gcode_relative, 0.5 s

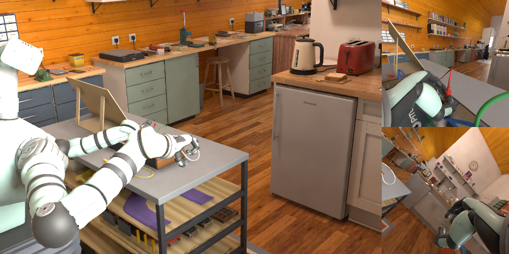R 388 -460 251, 50 0 -87, 87 0 50, 12, tips 14 22 90, 14 56 91, 6 37 62. L 710 126 64, 73 -17 -66, -34 -93 -14, 2, tips 17 -28 91, 16 -47 92, 5 -38 52. Base. Camera -338 -1235 748, 64 68 -35, 72 -69 -4

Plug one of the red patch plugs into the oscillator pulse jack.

T1 G91 G1 X0.0 Y0.0 Z0.0 A0.0 B0.0 C0.0 S12.6
T2 G91 G1 X0.1 Y-0.3 Z-6.7 A0.2 B0.3 C0.0 S0.0
